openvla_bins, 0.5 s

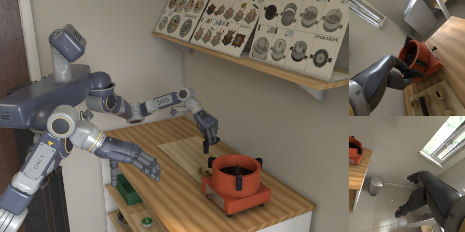R -103 161 986, 25 88 40, 97 -24 -8, 96, tips 15 -12 123, 21 106 124, 4 106 125, -13 107 122, -28 104 102. L 157 112 1671, 29 89 35, -49 -17 85, 7, tips 16 -35 125, 24 -57 126, 7 -57 126, -10 -42 56, -22 -42 51. Base. Camera 929, -1 -93 -36

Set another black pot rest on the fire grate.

128 128 128 128 128 128 255 128 128 128 128 128 128 128 128 128 128 128 128 128 128 128 132 120 110 130 197 153 0 128 128 128 128 128 128 128 128 128 128 128 128 128 128 128 128 128 128
